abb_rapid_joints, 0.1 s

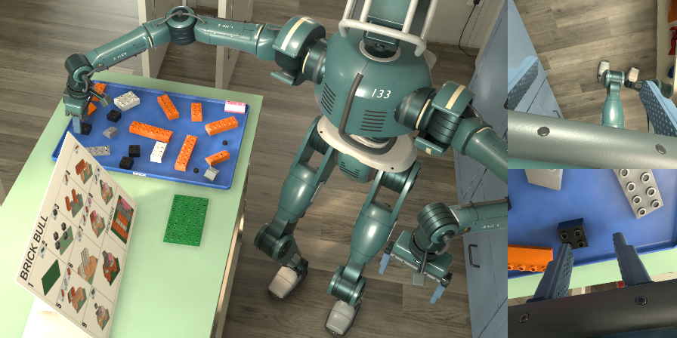R joints 85 76 -99 52 -87 73 -139, 412 -688 62, 4 -11 -99, 90 43 -1, 44. L joints 108 64 -97 103 100 -97 39, 441 329 220, 0 0 -100, 0 -100 0, 110. Torso joints 366. Base. Camera 1268 391 1335, -59 -34 -74, -56 82 8
T_ROB_R: MoveAbsJ [84.7,75.5,-99.4,51.5,-86.9,73.3,-138.7], vmax, fine, tool0;
T_ROB_R: g_MoveTo 44.0;
T_ROB_L: MoveAbsJ [108.4,64.1,-97.4,102.6,99.8,-97.2,38.7], vmax, fine, tool0;
T_ROB_L: g_MoveTo 110.0;
Set_torso [366.3];
Set_base [0.0,0.0,0.0];

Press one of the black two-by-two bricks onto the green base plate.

T_ROB_R: MoveAbsJ [83.2,78.4,-99.5,53.6,-86.5,71.7,-138.0], vmax, fine, tool0;
